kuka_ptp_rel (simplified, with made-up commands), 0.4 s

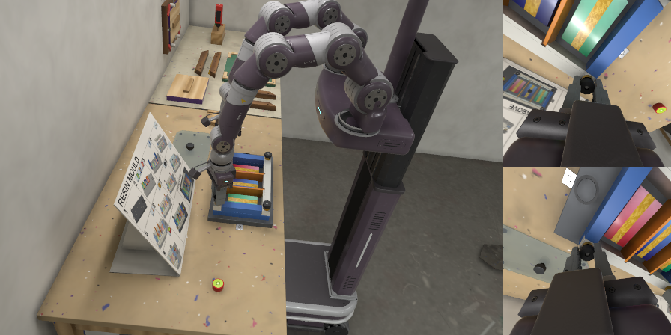R joints -26 54 31 74 0 21 164, 439 -7 87, 0 0 -100, -66 75 0, 26. L joints 11 45 43 75 0 16 -164, 438 259 85, 0 0 -100, -45 89 0, 25. Torso joints 874. Base. Camera 376 1143 922, -3 -78 -62, -99 -5 11

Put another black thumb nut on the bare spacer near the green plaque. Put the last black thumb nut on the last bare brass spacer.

R: PTP_REL {A1 0.00, A2 0.05, A3 -0.01, A4 -0.03, A5 0.00, A6 0.06, A7 -0.31}
R: GRIP(37.1)
L: PTP_REL {A1 0.02, A2 -0.02, A3 0.04, A4 0.03, A5 0.11, A6 -0.05, A7 -0.16}
L: GRIP(38.0)
